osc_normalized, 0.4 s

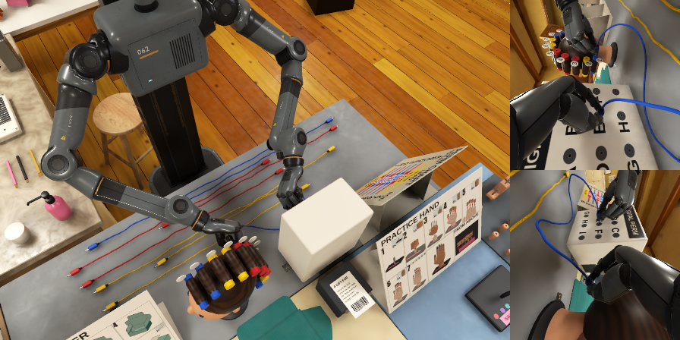R 663 -109 114, 74 -7 -67, 28 94 20, 0, tips 17 35 123, 24 57 125, 6 45 63, -14 43 57. L 656 124 125, 73 7 -68, -28 94 -20, 0, tips 17 -35 123, 24 -57 124, 6 -45 64, -14 -43 56. Camera 1031 -274 1196, -45 29 -84, 56 83 -1

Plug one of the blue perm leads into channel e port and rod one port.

[0.017, -0.003, 0.003, 0.000, 0.000, 0.000, 1.00, 0.000, 0.000, 0.000, 0.000, 0.000, 0.000, 0.000, 0.000, 0.000, 0.000, 0.000, 0.000, -0.031, -0.013, -0.003, 0.000, 0.000, 0.000, 1.00, 0.000, 0.000, 0.000, 0.000, 0.000, 0.000, 0.000, 0.000, 0.000, 0.000, 0.000, 0.000]
